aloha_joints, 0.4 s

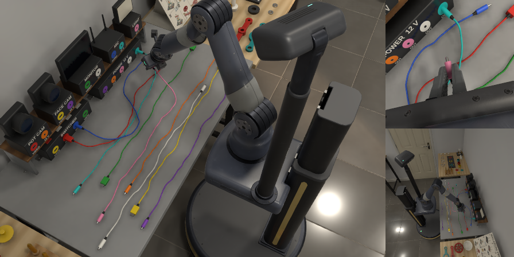R joints 15 39 98 -23 15 33, 560 -155 88, 45 -22 -87, -46 -89 -1, 11. Torso joints 488. Base. Camera -123 783 1320, 26 -50 -83, -88 -47 0
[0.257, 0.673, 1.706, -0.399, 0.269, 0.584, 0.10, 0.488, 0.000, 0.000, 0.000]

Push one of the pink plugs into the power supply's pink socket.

[0.249, 0.777, 1.622, 0.176, 0.221, -0.238, 0.00, 0.488, 0.000, 0.000, 0.000]
